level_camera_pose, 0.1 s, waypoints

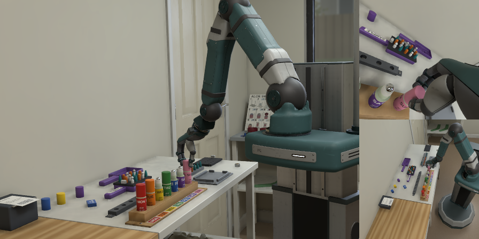R 11 378 1742, -4 100 5, -62 -6 78, 21, tips 12 29 124, 22 64 125, 3 65 125. Base. Camera 487, 0 12 99, 100 4 0
R503594686496600505438494578021t500500500i500500500m500500500 B500500500

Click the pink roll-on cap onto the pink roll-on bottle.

R503596686495600505439493579032t500493500i500507500m500507500 B500500499
